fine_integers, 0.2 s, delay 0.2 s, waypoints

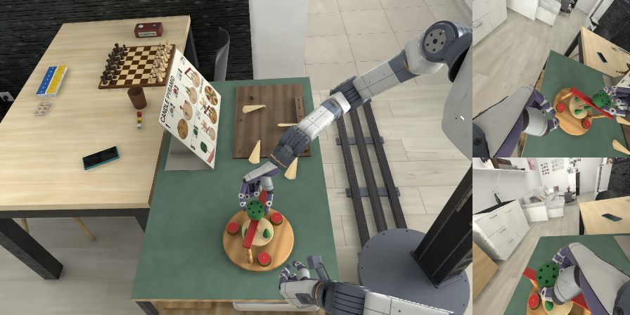R 639 -168 186, 34 65 -68, 88 -48 -1, 30, tips 15 15 124, 15 75 125, 6 45 63, -10 43 56, -22 42 51. L 621 37 194, -28 -77 -57, -91 3 41, 0, tips 15 -37 124, 16 -57 126, 6 -44 74, -10 -40 66, -22 -39 59. Base. Camera 810 367 1084, -16 -62 -77, -94 34 -9
63907,-16809,18591,-21938,-13029,-9493,3036,1515,1456,12438,1520,7509,12516,624,4473,6298,-1013,4319,5589,-2188,4154,5136,62083,3730,19374,16866,-14227,3933,0,1522,-3663,12448,1620,-5738,12584,604,-4363,7379,-985,-4025,6592,-2163,-3876,5938,0,0,0

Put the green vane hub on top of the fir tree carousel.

63921,-16797,18289,-21927,-13063,-9622,3205,1533,1244,12438,1540,7732,12517,625,4475,6290,-1043,4264,5602,-2117,4063,5208,62039,3748,19427,16865,-14229,3934,61,1513,-3667,12449,1603,-5699,12567,578,-4339,7343,-991,-4021,6542,-2141,-3873,5935,-11,-38,-2
